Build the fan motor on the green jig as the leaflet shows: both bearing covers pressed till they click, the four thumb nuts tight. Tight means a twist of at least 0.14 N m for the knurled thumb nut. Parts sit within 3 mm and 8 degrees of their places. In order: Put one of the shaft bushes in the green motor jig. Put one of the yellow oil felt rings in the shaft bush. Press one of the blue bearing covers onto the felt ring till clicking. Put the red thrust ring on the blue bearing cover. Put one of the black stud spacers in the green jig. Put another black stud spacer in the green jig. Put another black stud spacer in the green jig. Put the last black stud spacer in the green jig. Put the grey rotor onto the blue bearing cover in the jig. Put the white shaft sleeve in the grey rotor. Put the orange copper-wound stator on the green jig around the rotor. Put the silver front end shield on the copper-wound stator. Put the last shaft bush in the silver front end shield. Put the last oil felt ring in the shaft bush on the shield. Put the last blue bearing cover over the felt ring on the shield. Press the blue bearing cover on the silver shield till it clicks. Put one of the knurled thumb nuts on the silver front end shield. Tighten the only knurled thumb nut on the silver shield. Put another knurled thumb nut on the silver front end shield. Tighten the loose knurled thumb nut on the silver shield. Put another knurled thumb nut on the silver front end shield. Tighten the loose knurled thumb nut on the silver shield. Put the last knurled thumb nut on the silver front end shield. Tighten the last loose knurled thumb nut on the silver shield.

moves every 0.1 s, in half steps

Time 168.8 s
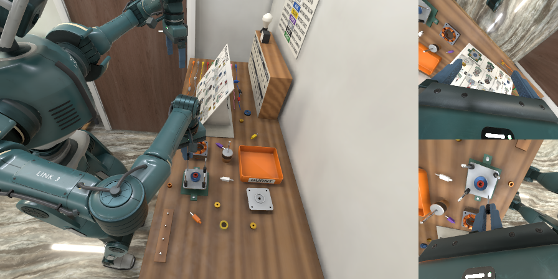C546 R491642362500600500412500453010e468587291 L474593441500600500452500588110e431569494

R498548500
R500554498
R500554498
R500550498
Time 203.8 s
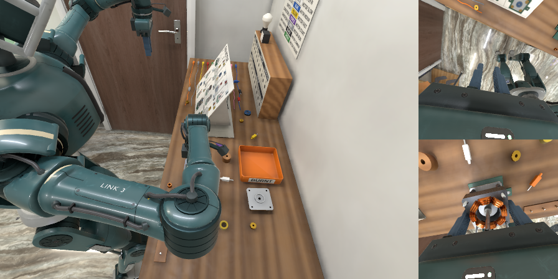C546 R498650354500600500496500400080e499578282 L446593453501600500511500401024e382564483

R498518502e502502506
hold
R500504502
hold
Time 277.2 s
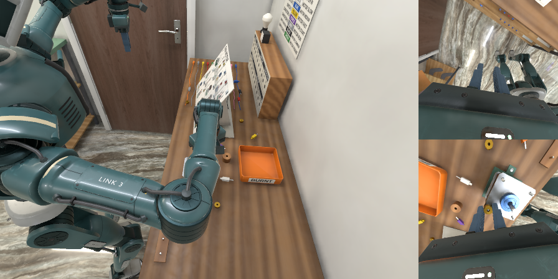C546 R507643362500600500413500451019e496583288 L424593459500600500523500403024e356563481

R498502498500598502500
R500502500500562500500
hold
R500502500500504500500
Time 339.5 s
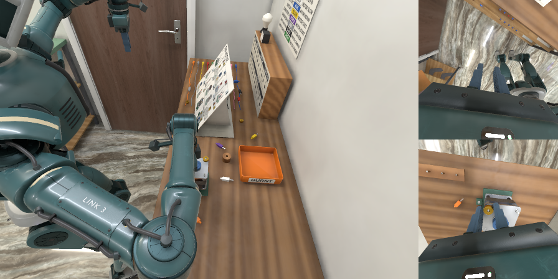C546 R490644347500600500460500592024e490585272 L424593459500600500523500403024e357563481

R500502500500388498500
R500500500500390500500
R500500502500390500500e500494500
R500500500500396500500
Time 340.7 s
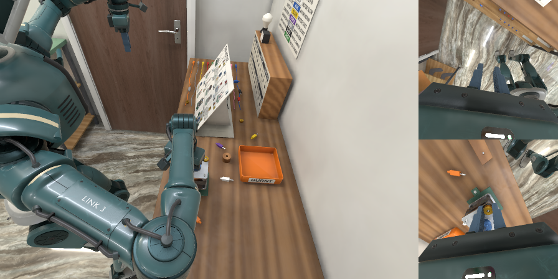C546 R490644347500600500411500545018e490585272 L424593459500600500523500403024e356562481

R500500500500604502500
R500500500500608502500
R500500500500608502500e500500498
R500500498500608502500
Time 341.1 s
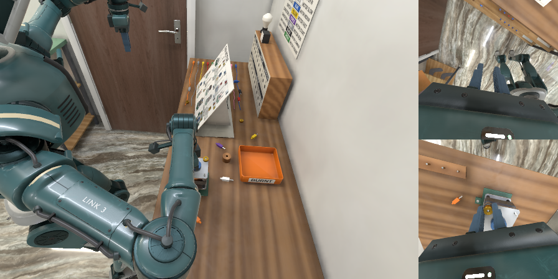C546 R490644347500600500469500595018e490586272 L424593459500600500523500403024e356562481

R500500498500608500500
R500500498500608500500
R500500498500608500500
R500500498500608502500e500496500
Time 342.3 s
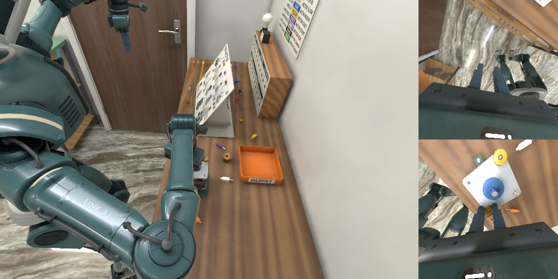C546 R490644347501600500588500452018e489588271 L424593459500600500523500403024e356562481

R498500498500610502500
R498500498500610502500
R498500498500610502500
R500500500500610502500
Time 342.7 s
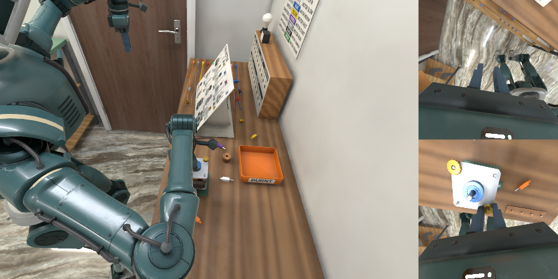C546 R490644346500600500526500403018e489589271 L424593459500600500523500403024e356562481

R502500500500608500500
R502500500500608500500e500500502
R502500500500610500500
R500500498500604502500
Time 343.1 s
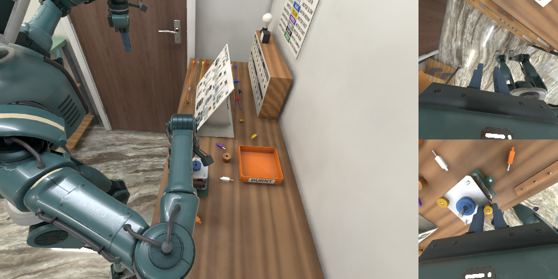C546 R490644347500600500450501413019e489590271 L424593459500600500523500403024e356562481

R500502498500566502500
hold
R498502498498504500500
hold
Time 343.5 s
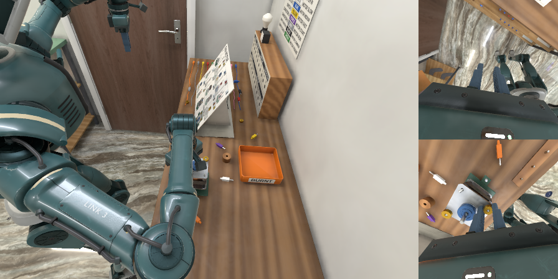C546 R490644347500600500434500425018e489590271 L424593459500600500523500403024e356562481

hold
R498502498500528502500
R498502498500558502500
R500502498500570500500
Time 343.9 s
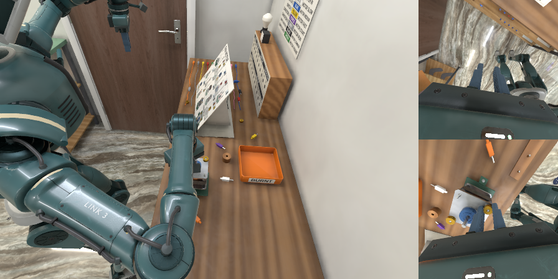C546 R490644347500600500417500445018e489591271 L424593459500600500523500403024e356562481

R500502498500566500500e500498502
R498502500500544502500
hold
hold
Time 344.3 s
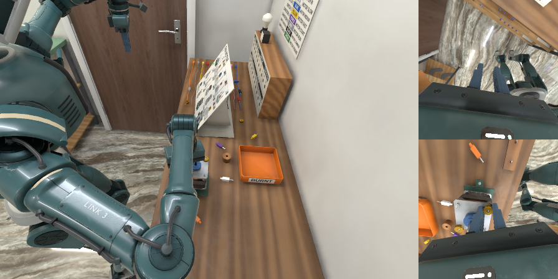C546 R490644347500600500405500468019e489591271 L424593459500600500523500403024e356562481

hold
R498500500500500500515
R498500500500500500507
R500500500
hold
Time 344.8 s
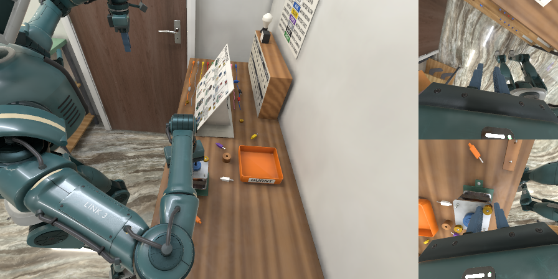C546 R490644347500600500405500468026e489591271 L424593459500600500523500403024e356562481

hold
hold
R500474500
R502446500500500500508
R512422505
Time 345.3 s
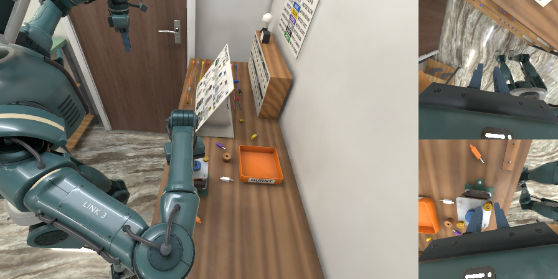C546 R490639347500600500405500468031e489589271 L424593459500600500523500403024e356562481

R525414511498498498500
R539428516498484494500
R547450520499468488500
R549468521499448478500
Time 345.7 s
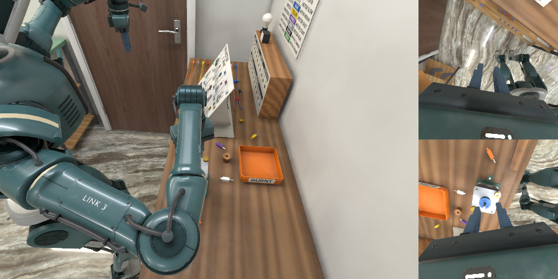C546 R496625349503600500408503460034e492584276 L424593459500600500523500403024e356562481

R551478521499432472500
R561480527498424468500e502486502
R576476534500422468500
R584474538498420468500
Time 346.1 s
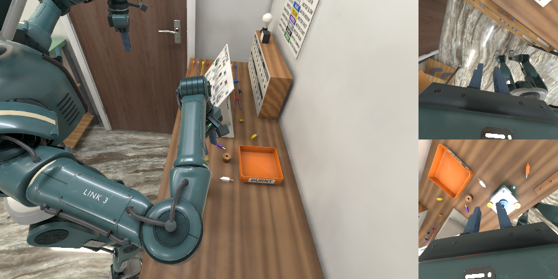C546 R511619356524597507447519417034e493581278 L424593459500600500523500403024e356561482

R584474538498422466500
R584472540500422466500
R582470540500422468500
R580470540500422468500
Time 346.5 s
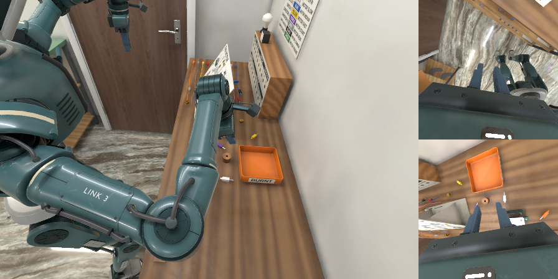C546 R528613364536590525506524403034e493580279 L424593459500600500523500403024e356561482

R580470542500422468500
R578472542498422466500
R576472540498422466500
R574474538500422468500
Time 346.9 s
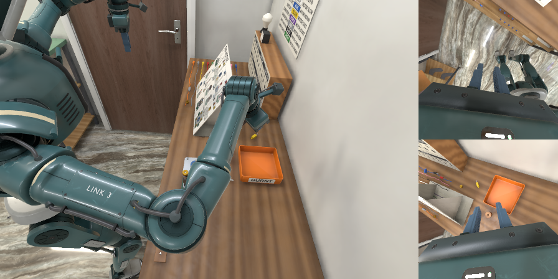C546 R545607373536582545563515424034e494580282 L424593459500600500523500403024e356561482

R568476537500426470500
R554484529501438476500
R537496522503454482500
R527514515503472490500
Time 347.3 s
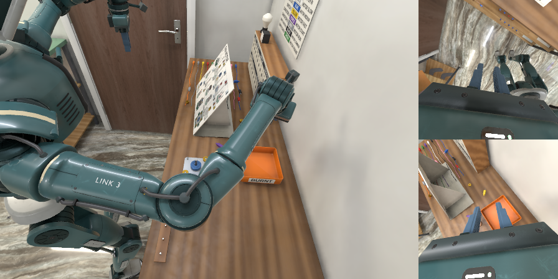C546 R556603379525576560592502460034e496581290 L424593459500600500523500403024e356561482

R523526511504484494500
R512520507
hold
R500500500500500500500
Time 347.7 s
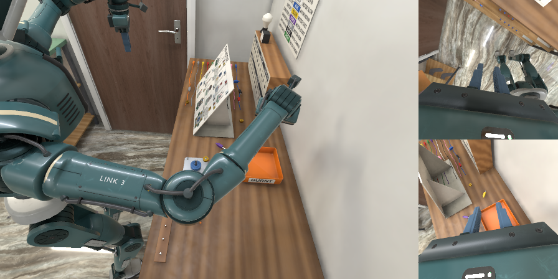C546 R559607381522574563594500467034e497583293 L424593459500600500523500403024e356561482

hold
hold
B501500501
B505502510
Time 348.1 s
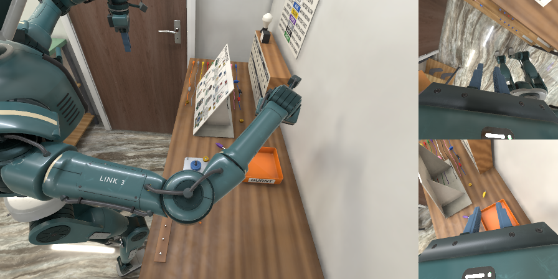C546 R559607381522574563595500467034e497583293 L424593459500600500523500403024e356561482

B511506526
B518510544
B524512557
B527514564
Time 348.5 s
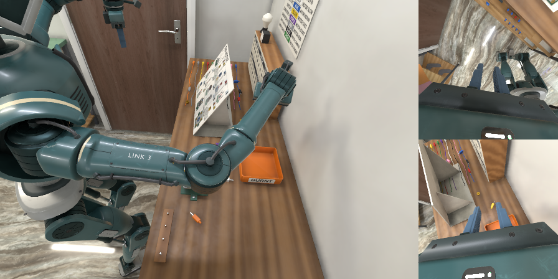C546 R559607402516574565597500476034e507583314 L417593468500600500532500405024e345561484

B527514563
B523512556
B517509542
B510505524
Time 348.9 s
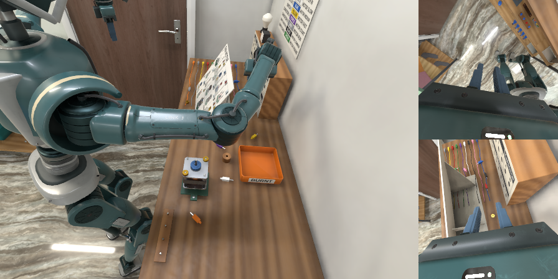C546 R553607447503574567600500495034e517583345 L401594484500600500549500413024e329561486

hold
hold
hold
hold
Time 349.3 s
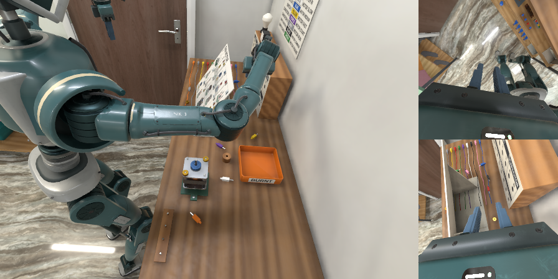C546 R552607448503574567600500496034e518583347 L400593484500600500550500414024e328561486

hold
hold
hold
R500524500
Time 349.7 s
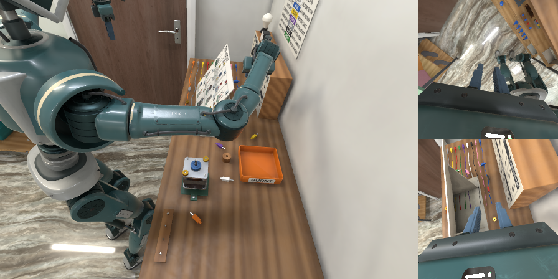C546 R552607449503574567600500496034e518583347 L400593484500600500551500414024e328561486

R500550500
R500576500
R500590500
R500600500
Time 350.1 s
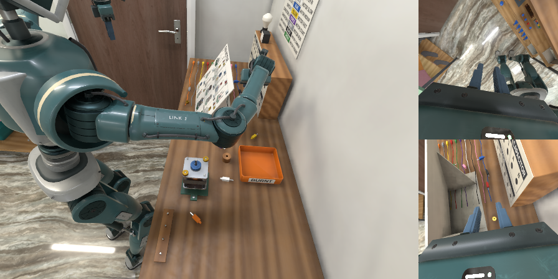C546 R552622449503574567600500496034e517590346 L400593484500600500551500414024e328561486

R500600500
R500598500
R500598500
R500598498
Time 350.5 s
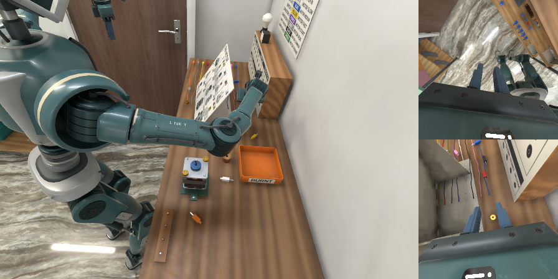C546 R552640449502574567600500496034e515599346 L400593484500600500551500414024e328561486

R500594498
R500576500
R500554500
R500528500
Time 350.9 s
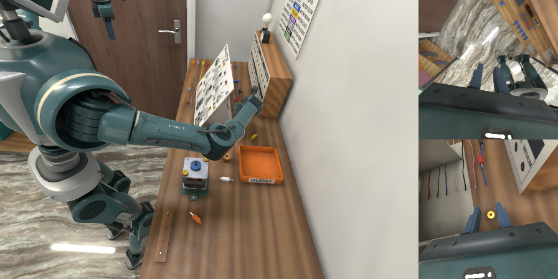C546 R552659449502574567600500496034e512606349 L400593484500600500551500414024e328561486

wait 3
R500500500
hold
hold
R500500498
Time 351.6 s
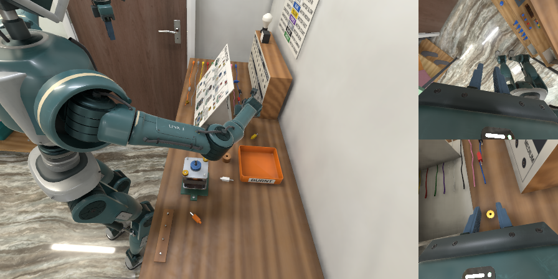C546 R552661449503574567600500496034e512607349 L400593484500600500551500414024e328561486

hold
hold
hold
R498518500
R498536498
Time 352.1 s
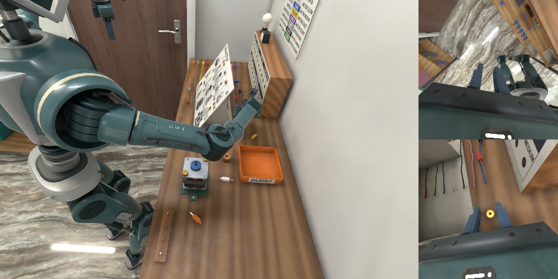C546 R552662449503574567600500496034e511607349 L400593484500600500551500414024e328561486

R498542498
R500532500
R500520500
hold
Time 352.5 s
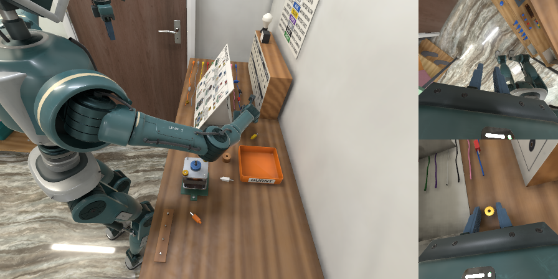C546 R552669449502574567600500496034e510610351 L400593484500600500551500414024e328561486

hold
R500500500498500500475
hold
hold
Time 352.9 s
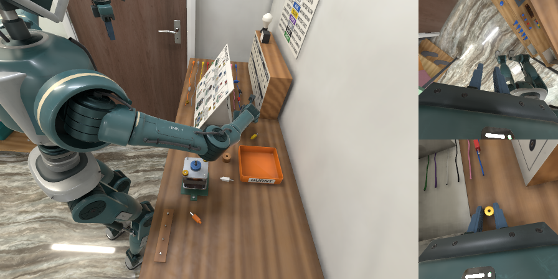C546 R552669449502574567600500496023e510610351 L400593484500600500551500414024e328561486

hold
hold
hold
R500474500
R500444500
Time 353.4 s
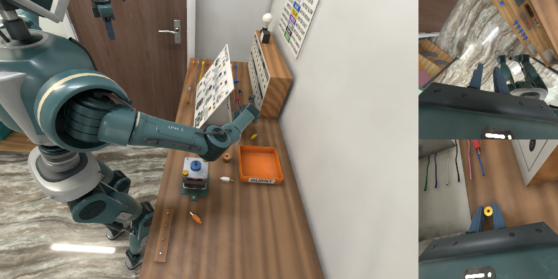C546 R552668449502575567600500496019e510609351 L400593484500600500551500414024e328561486

R498414500
R496398500500498500500
R496390500
R494390500500496500500
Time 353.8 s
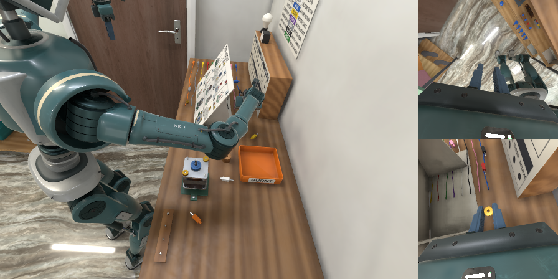C546 R551646449502575567600500497019e514600346 L400593484500600500551500414024e328561486

R494392498
R494390498502498502500
R494390500502498502500
R494390500500496500500
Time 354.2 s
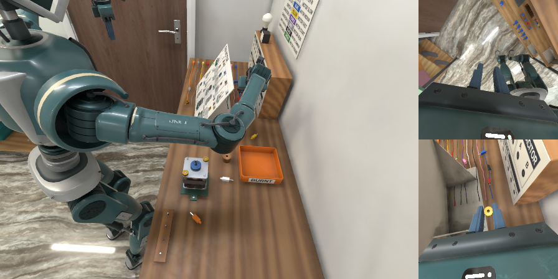C546 R550623448501574567600500499019e517591344 L400593484500600500551500414024e328561486

R490392499
R484394499500494500500
R468404494500490500500
R447420491500484500500
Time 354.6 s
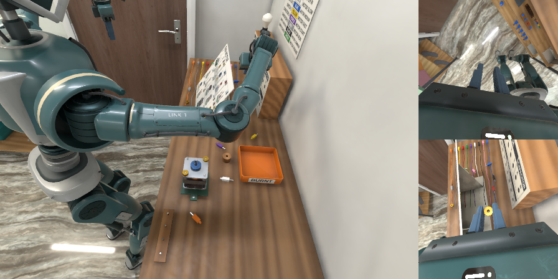C546 R546601447498574567600500503019e518582345 L400593484500600500551500414024e328561486

R431452486500476500500
R417482482500468502500
R405510479500464502500
R395524477500462502500
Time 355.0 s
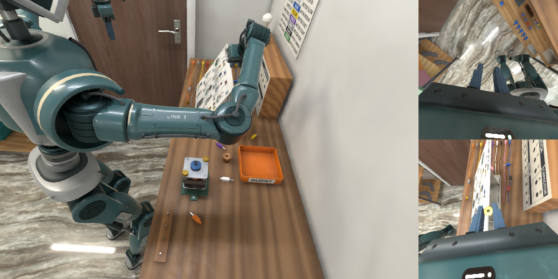C546 R529595443484574565597500524019e518582340 L400593484500600500551500414024e328561486

R389530476500460500500
R388530474500460500500
R390532474498460502500e499512484
R392536474498458502500
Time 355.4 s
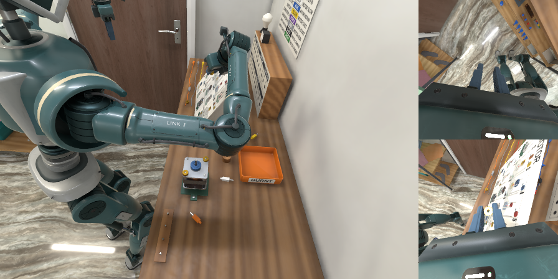C546 R505601438466574558586500551019e518586336 L400593484500600500551500414024e328561486

R401546477500462502500
R413556478500468502500
R439560485500480500500
R466552492500490500500
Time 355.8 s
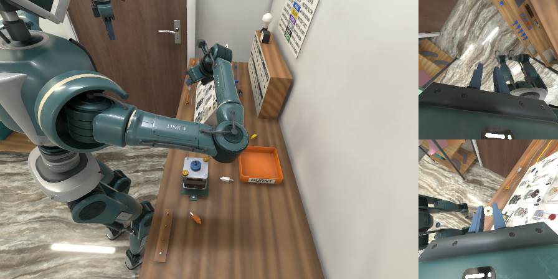C546 R488611434454574549573500568019e517591335 L400593484500600500551500414024e328561486

R486530497
R496510498
hold
hold
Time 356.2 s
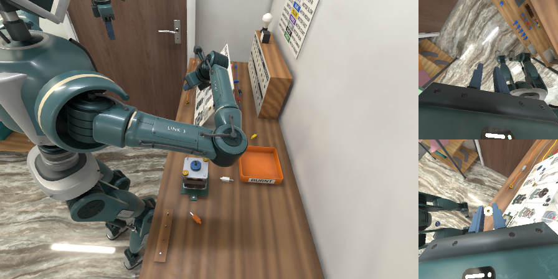C546 R485616433453574548571500570019e517593334 L400593484500600500551500414024e328561486

B499499497
B498496487
B495493473
B493489459
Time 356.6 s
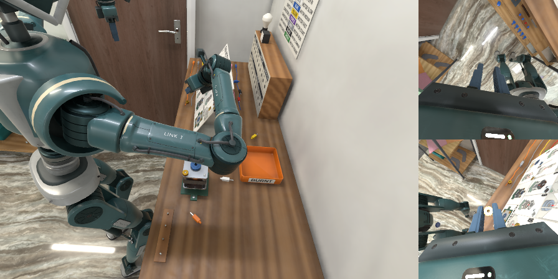C546 R489616426456574550575500566019e516593327 L407593482500600500546500411024e333561486

R502500498 B490486447
B488483437
B487481430
B487480426
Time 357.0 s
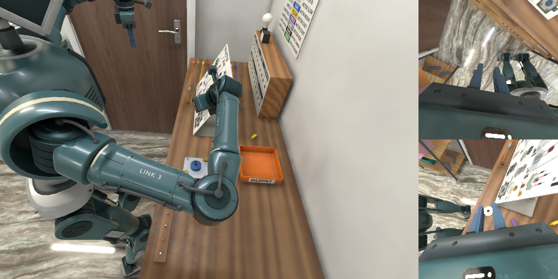C546 R499616401465574557585500553019e508593297 L426593470500600500531500405024e357561487

B486480425
B486481426
B487482431
B489484438
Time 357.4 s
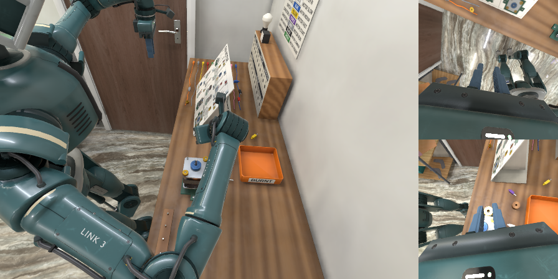C546 R505616363479574564595500531019e492593264 L451593447500600500507500400024e385561481

B491486448
B493489460
B495493474
B497497488
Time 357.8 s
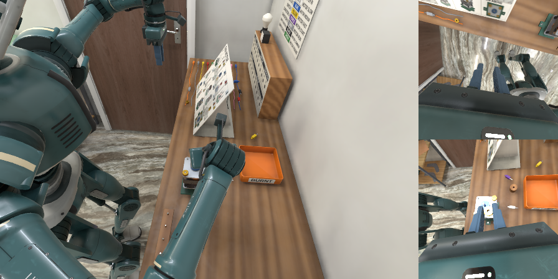C546 R505616346486574566598500521019e479593246 L460593435500600500496500400024e400561475

hold
hold
hold
hold
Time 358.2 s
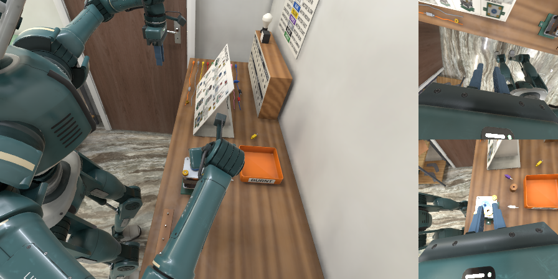C546 R505616346486574565598500521019e478593246 L460593436500600500496500400024e401561475

hold
hold
R500518502
R500540504
R502562504500498500500
